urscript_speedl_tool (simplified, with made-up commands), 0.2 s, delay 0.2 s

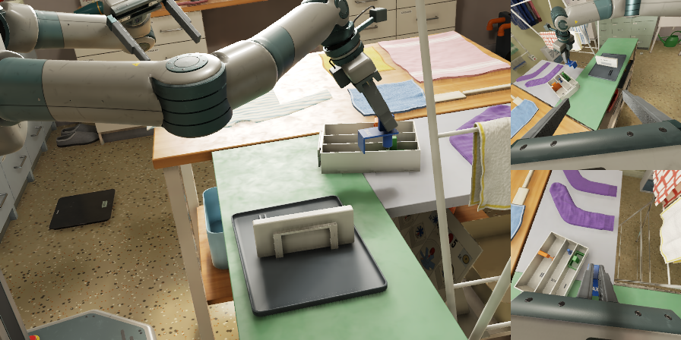R 209 480 1016, 44 89 6, 14 0 -99, 11. L -227 338 1212, 56 62 -54, -75 10 -66, 128. Camera 627, -6 48 87, 99 11 0

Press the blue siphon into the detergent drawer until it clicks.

right: speedl(in_tool([0.072, -0.177, 0.039, -0.22, -0.01, 0.43]), a=5)
right: rq_move(255)
left: speedl(in_tool([-0.001, -0.001, -0.001, 0.00, 0.00, 0.00]), a=5)
left: rq_move(0)
